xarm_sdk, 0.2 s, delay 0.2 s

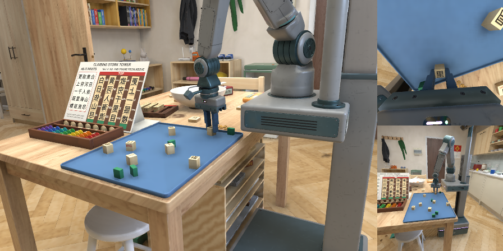R 293 176 30, -2 -9 -100, 95 -32 1, 23. Base. Camera -159 1058 334, 51 -81 -28, -85 -52 -5
arm.set_servo_cartesian([292.8, 175.8, 30.1, 179.4, 5.1, 71.5])
arm.set_gripper_position(179)
base.move(0.0, 0.0, 0.0)

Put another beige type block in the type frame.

arm.set_servo_cartesian([296.0, 175.3, 67.9, 179.4, 5.1, 73.0])
arm.set_gripper_position(101)
base.move(0.0, 0.1, 0.0)
